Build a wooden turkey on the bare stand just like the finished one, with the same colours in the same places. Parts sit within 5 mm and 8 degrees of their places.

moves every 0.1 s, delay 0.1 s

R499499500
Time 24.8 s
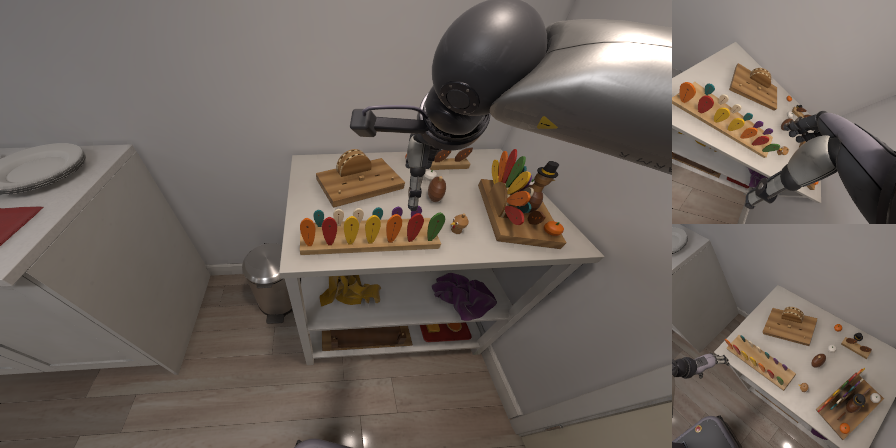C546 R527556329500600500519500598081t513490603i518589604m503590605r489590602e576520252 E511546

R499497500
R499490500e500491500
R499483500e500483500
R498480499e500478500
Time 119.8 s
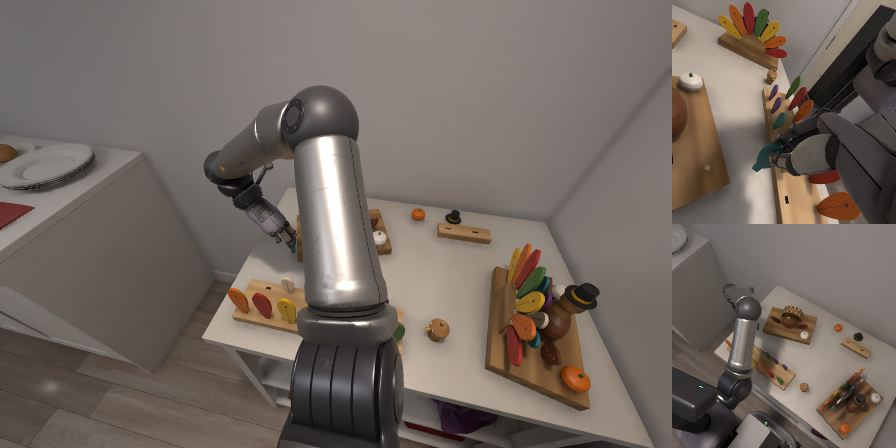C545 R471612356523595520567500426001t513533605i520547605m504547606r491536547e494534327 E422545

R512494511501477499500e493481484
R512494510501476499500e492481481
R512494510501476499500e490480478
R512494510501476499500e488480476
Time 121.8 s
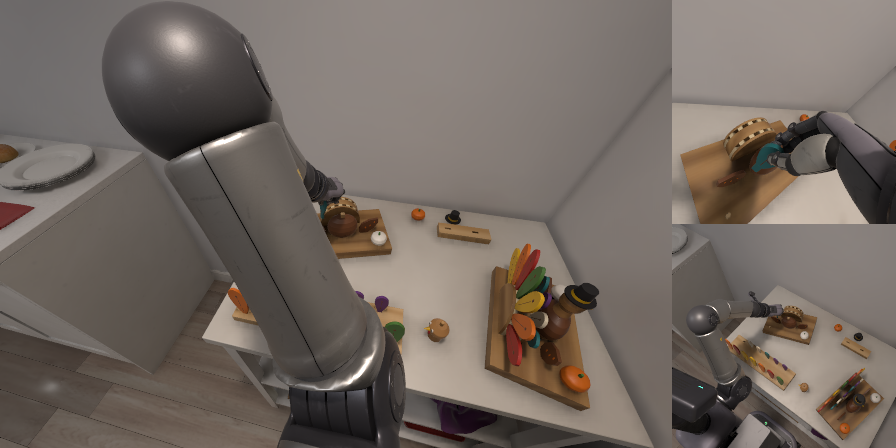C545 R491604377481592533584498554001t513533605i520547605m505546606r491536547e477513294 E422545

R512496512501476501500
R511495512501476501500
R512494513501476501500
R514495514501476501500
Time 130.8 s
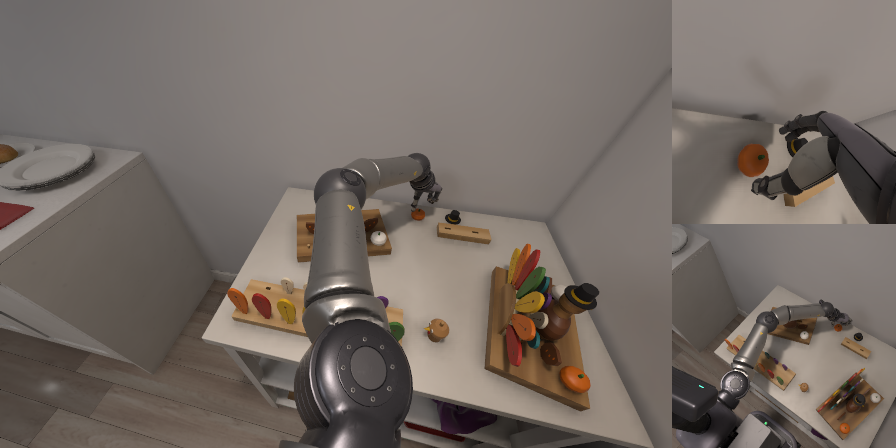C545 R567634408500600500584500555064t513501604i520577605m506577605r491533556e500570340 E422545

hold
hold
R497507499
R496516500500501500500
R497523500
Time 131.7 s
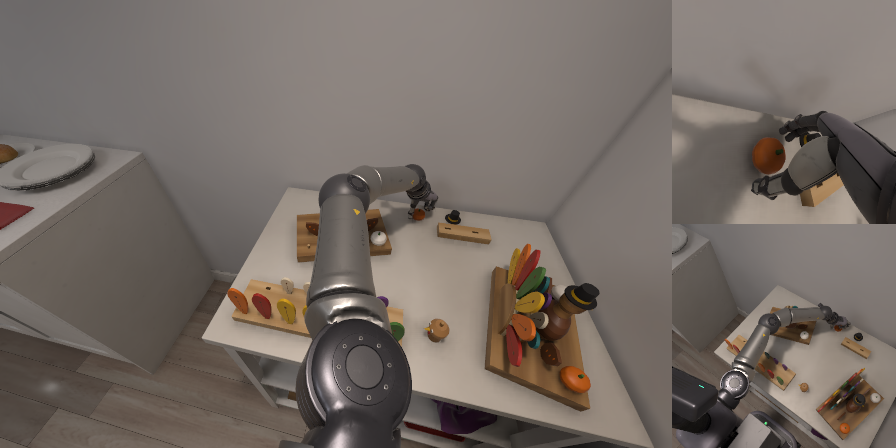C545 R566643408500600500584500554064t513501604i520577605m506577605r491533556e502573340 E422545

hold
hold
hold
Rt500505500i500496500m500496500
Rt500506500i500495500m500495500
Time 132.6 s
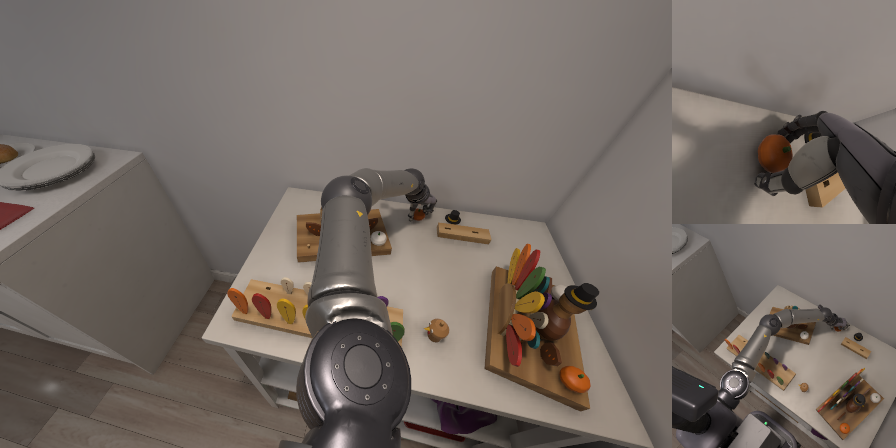C545 R566645408500600500584500554052t513507604i520572605m506571605r491533556e503574340 E422545

Rt500505500i500495500m500495500
Rt500504500i500495500m500495500
Rt500504500i500495500m500495500
Rt500501500i499500500m499500500
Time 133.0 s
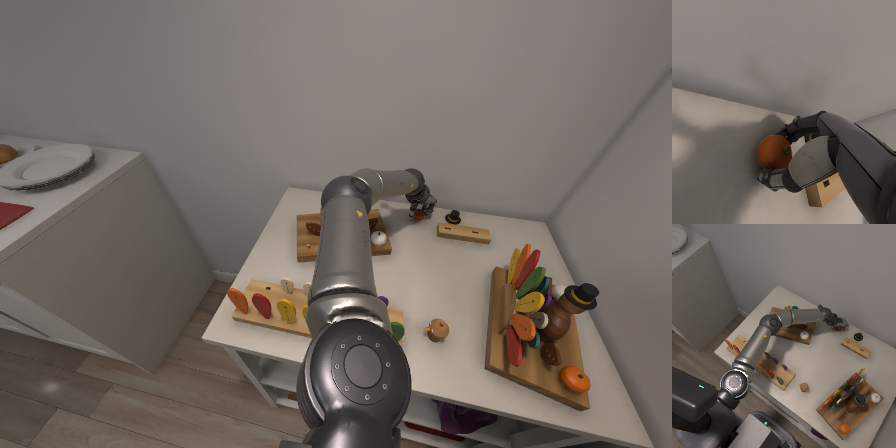C545 R566645408500600500584500554041t513512604i520566605m506565605r491533556e503574340 E422545

Rt500507499i499498499m500499499r500500499
Rt501514498i499495499m500496499r500500497
Rt501516497i499492499m500493498
Rr500500497
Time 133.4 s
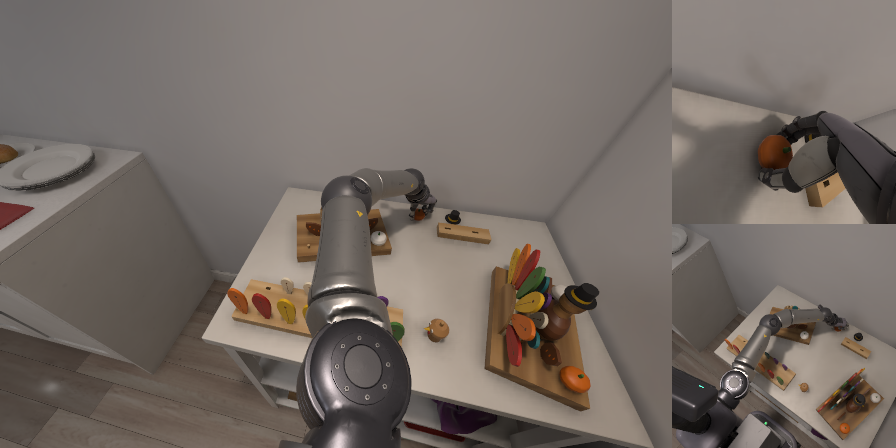C545 R566645408500600500584500554039t513514604i520565605m505565605r491533555e503574340 E422545

R499496499t501515497i499490499m500492498r500500498
R497487498r500500498
R492475496500502500500r500500498
R481463491500506500500r500500498
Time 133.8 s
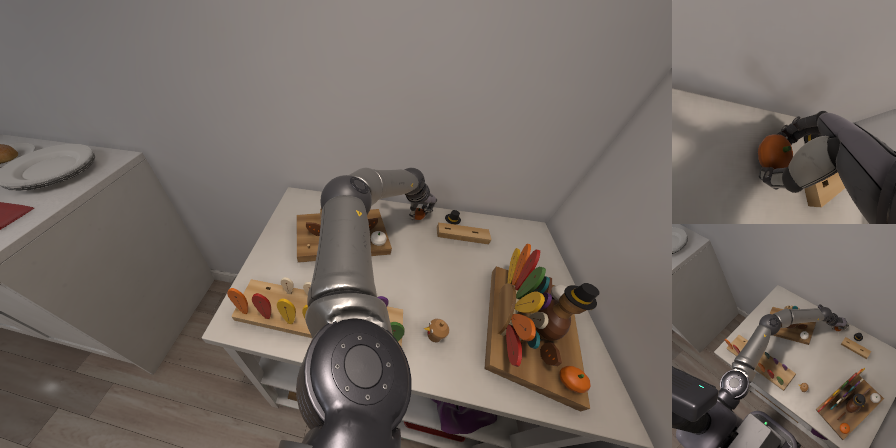C545 R566644408500600500584500554038t513514604i520565605m505564605r491533551e502574340 E422545

R468455485500510500500
R458452481500514500500r500501498e444486490
R453453478500516500500
R450457477500518500500
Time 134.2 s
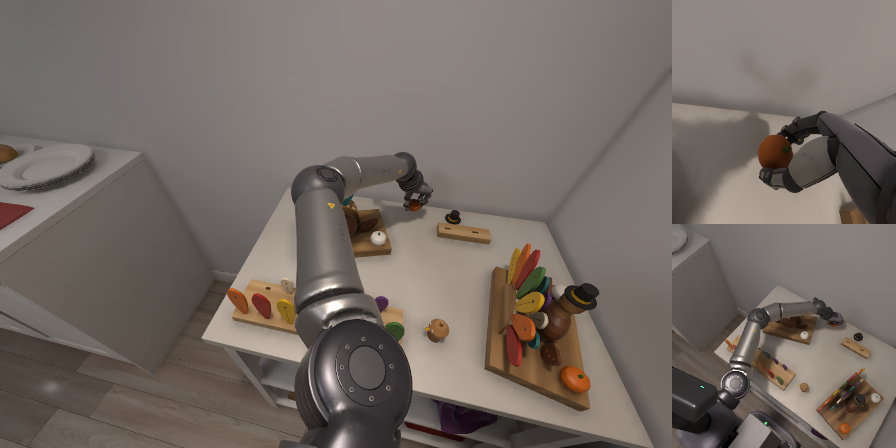C545 R557630404500600500589500546038t512514604i520565605m505564605r491534549e488567338 E422545

R448461476500519500500
R445466475500520500500r500501499
R442472474499520499500
R440479472499521500500
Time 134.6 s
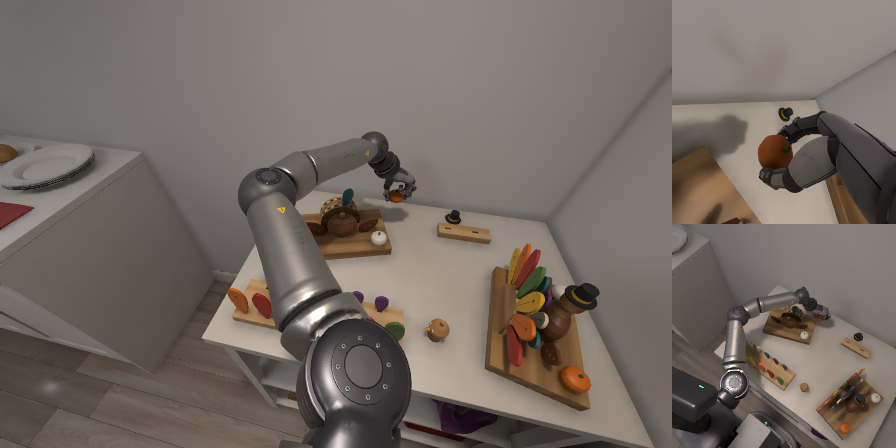C545 R539616397499600501597500525038t512514604i520565605m505563605r491535548e469565331 E422545

R439486472499521500500e462511473
R438494471499521500500e465514472
R438502472499521500500e469515472
R438511472499521500500e473516473
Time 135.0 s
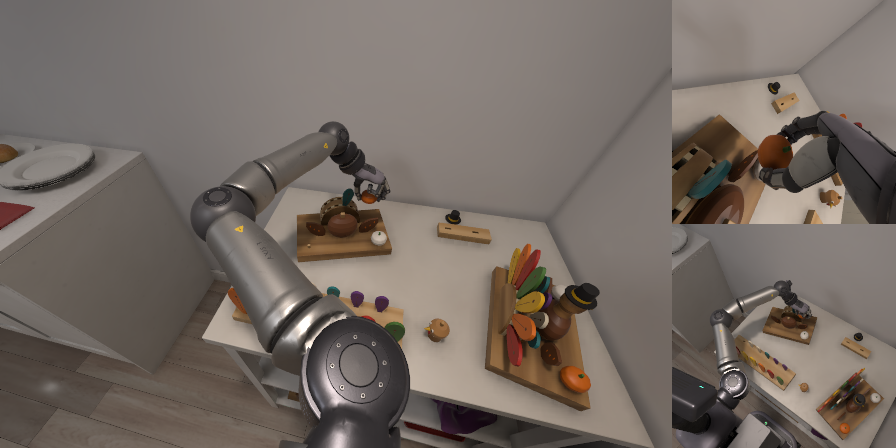C545 R518610388500600501600500501038t512514604i520565605m505563605r491535547e455568321 E422545

R440518472499520500500
R442526473499519500500
R445531474499517500500
R450535477499515500500
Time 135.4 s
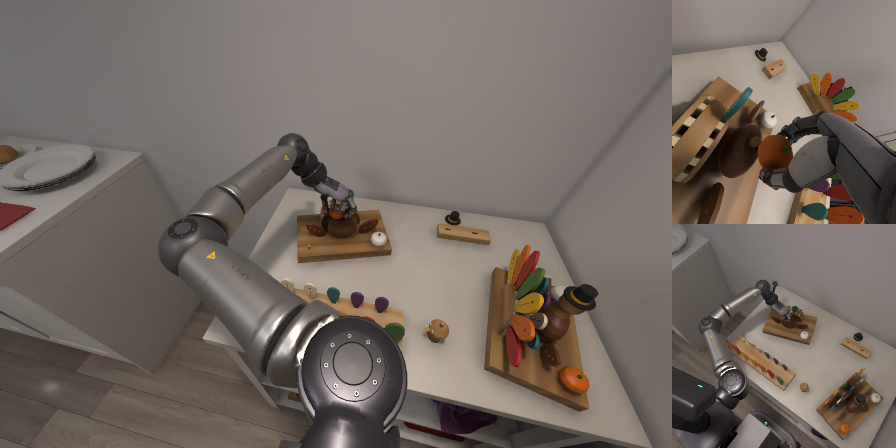C545 R497617378500600501597500476038t512514604i520565605m505563605r491535547e446574312 E422545

R456537480500513500500e491520485
R471535486500509500500
R485530492
R495519496
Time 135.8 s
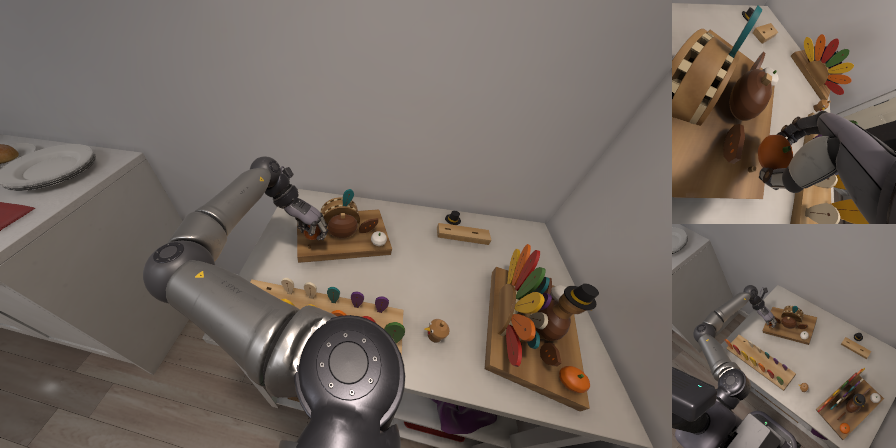C545 R482628372501600500592500462038t512514604i520565605m505563605r491535547e442580306 E422545

hold
R500501499500500501500
R501499499
hold
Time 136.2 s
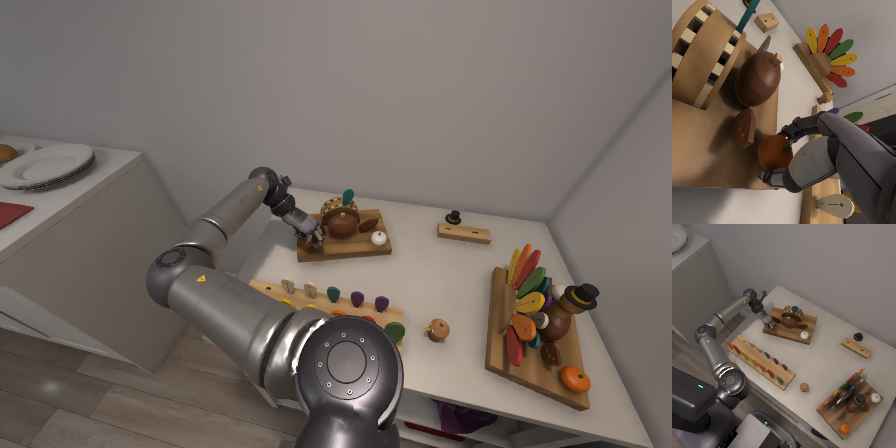C545 R480634371500600500592500460038t512514604i520565605m505563605r491535547e442581305 E422545

hold
R500501499501500498500
R499503499503500497500
R498504499503500497500
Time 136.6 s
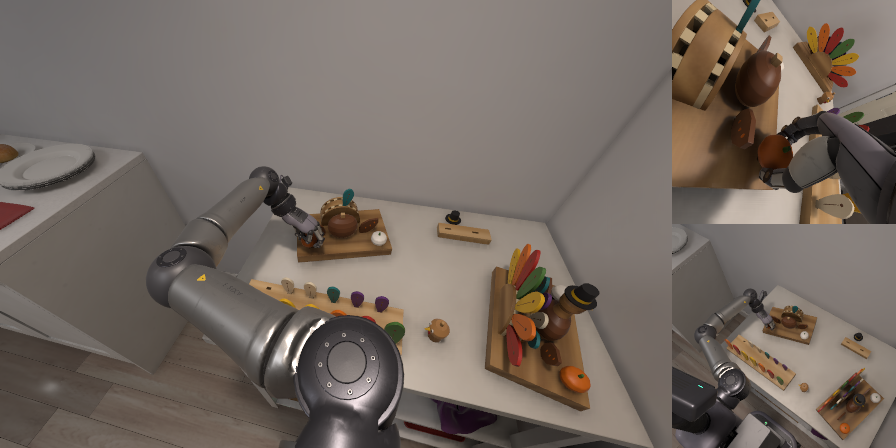C545 R480634371500600500591500460038t512514604i520565605m505563605r491535547e442581305 E422545

R499504499
R500504499
R501505499
R501507499
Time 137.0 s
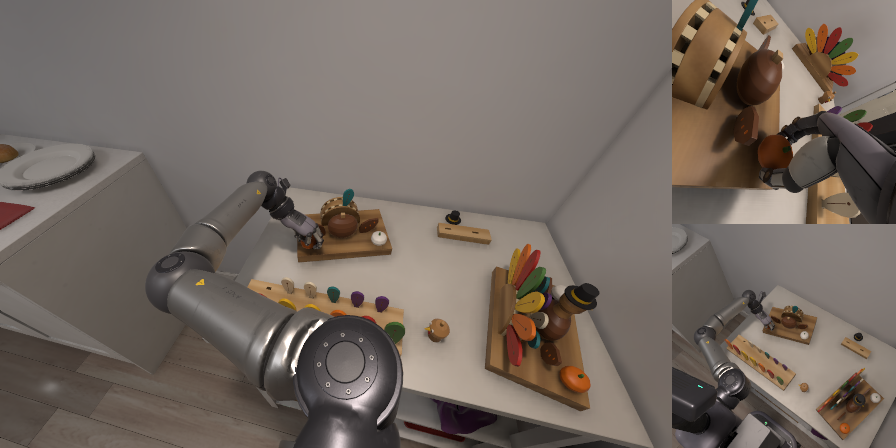C545 R480636371503600503591499460038t512514604i520565605m505563605r491535547e442583304 E422545

R501509499
R500507499
hold
hold
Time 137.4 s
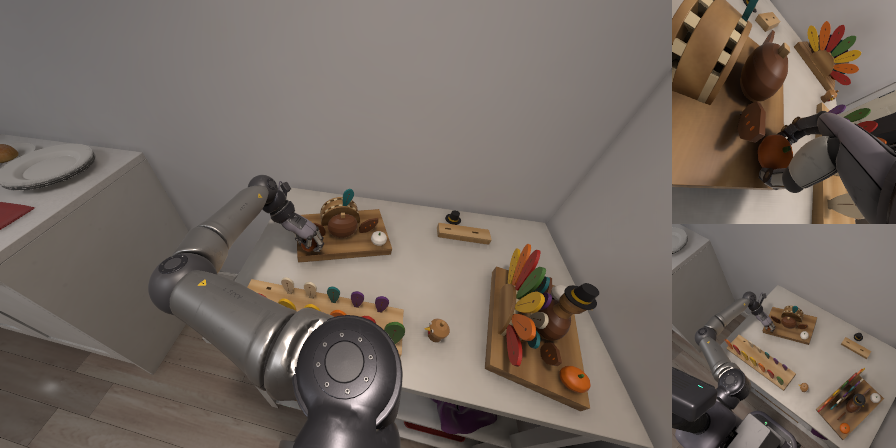C545 R480639371503600503591498460037t512514604i520564605m505563605r491535547e442584304 E422545

Rt501511498i500493499m500495499r500501500
Rt500504500i500498500m500498500r500501500
Rt500499500i500501500m500501500r500499500
Rt500498500i499502500m500502500r500499500
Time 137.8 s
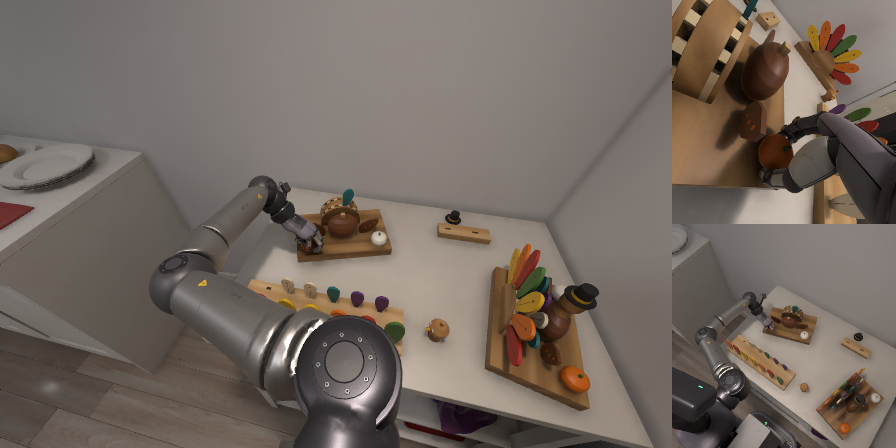C545 R480639371503600503591499460038t512513604i520565605m505564605r491536547e442584305 E422545

Rt500497500i500503500m500504500
Rt500496500i500504500m500504500
Rt500489500i500511500m500511500r500499504
hold
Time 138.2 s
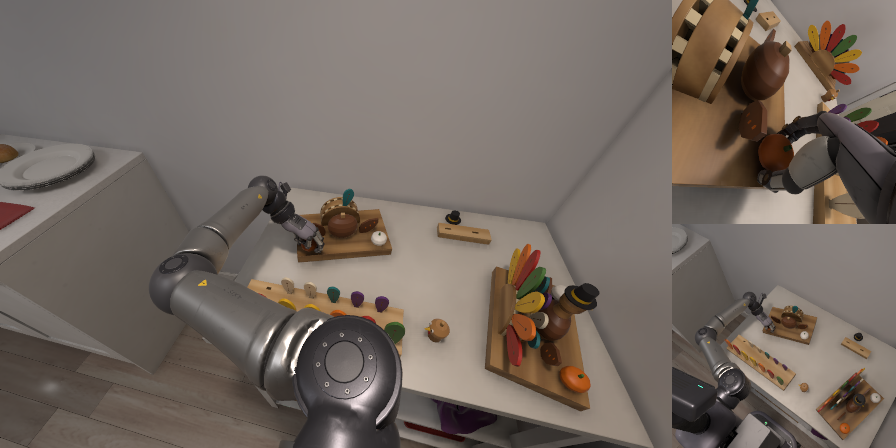C545 R480639371503600503591499460046t512510604i520569605m505568605r491535548e442584304 E422545

Rm500507500r500499505
Rr500500504
Rr500500504
Rm500501500
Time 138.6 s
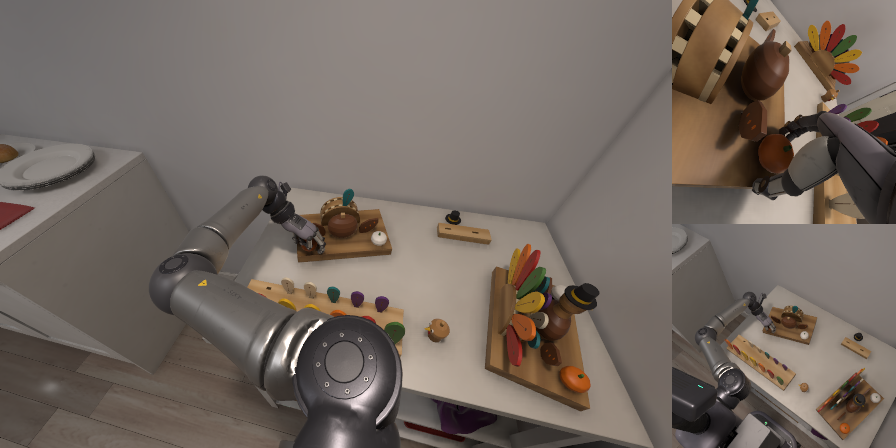C545 R480639371503600503591499460063t512501604i520577605m505576605r491534553e442584304 E422545

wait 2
R501497499
R500488499
R500478498
R500472498e498490500
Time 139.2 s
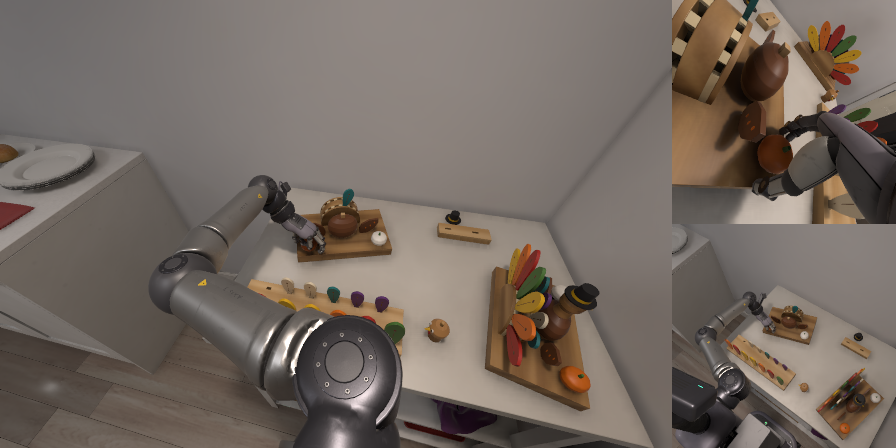C545 R480639371503600503591499460064t512501604i520577605m505577605r491534555e442584304 E422545

R500472498
R500480499
hold
hold
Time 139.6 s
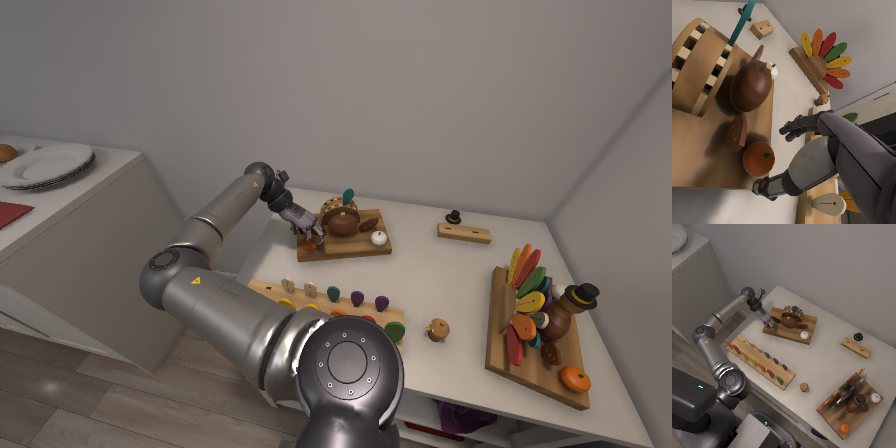C545 R479629371503600503591499460064t512501604i520577605m505577605r491534555e441580304 E422545

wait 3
R501499499
hold
hold
R509497490499505500500t501510500i500492500m500491500
R518495482498510501500t501514500i500488500m500488500
R525492474497516502500t500513500i500489500m500488500
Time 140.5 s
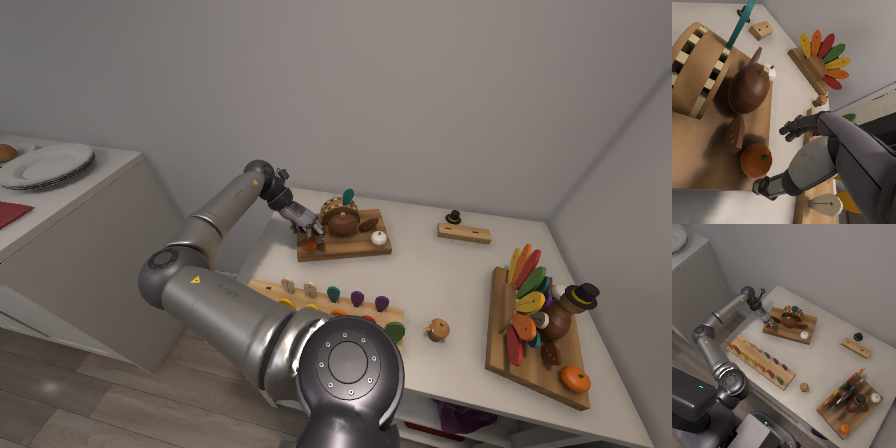C545 R480628370503600503591498458060t512503604i520576605m505575605r491534555e441579304 E422545

R528491471496520503500t500512500i500488500m500488500
R528490471496522503500t500510500i500488500m500489500e504495507
R527491473496523503500t500508500i500494500m500495500
R526491474497523503500t500502500i500495500m500496500
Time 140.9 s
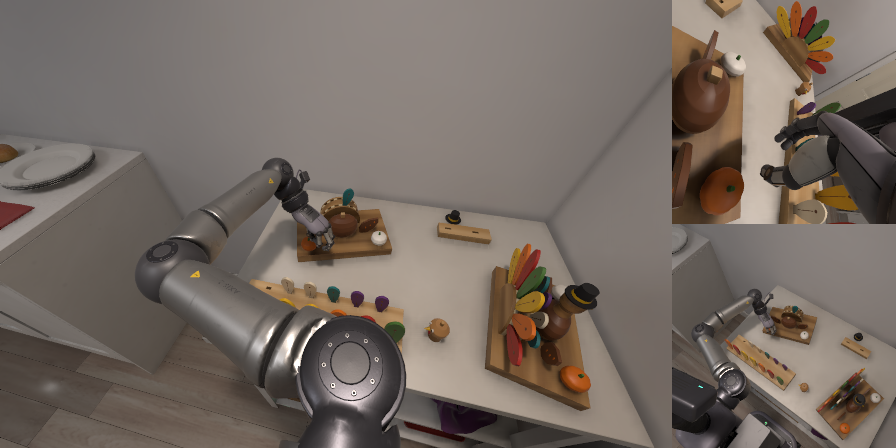C545 R488626362500600499582499442032t513517604i520562606m505561605r491534555e441577305 E422545

R524491475497523503500t500503500
R524491476497523504500i500497499
R523491476497523504500t500502500i500499500m500499500e513475517
R523492476497523504500t500504499i500498499m500498499e515467517
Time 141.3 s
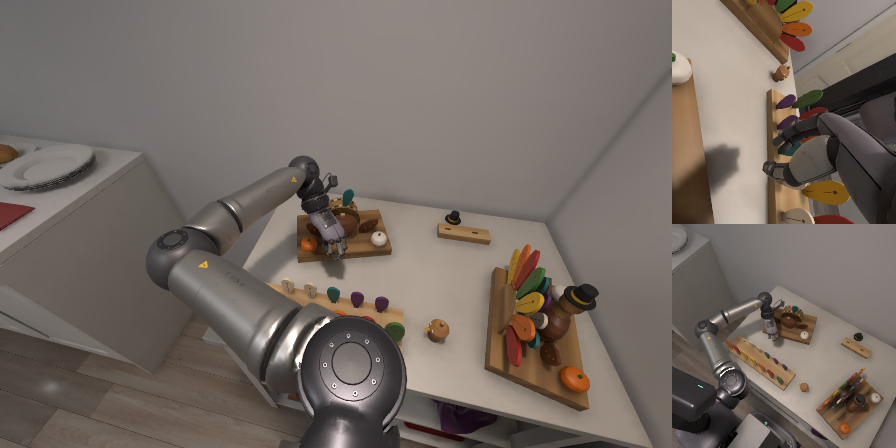C545 R497624353496600496563499422020t513523604i520555606m505556605r491534555e444574309 E422545

R522492476497522504500t500501500i500501500m500499500e517468517
R523492476498522505500t500499500
R523492476499522505500m500501501e520479517
R523493475499523505500e522478517
